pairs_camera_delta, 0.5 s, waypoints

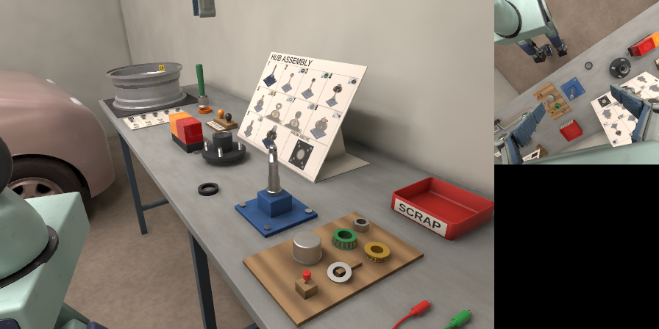R -77 -263 610, 6 90 42, -20 -40 89, 138. Camera 415, -6 -90 -42

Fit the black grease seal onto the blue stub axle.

position x=-6 y=+23 z=+27 grip=-47
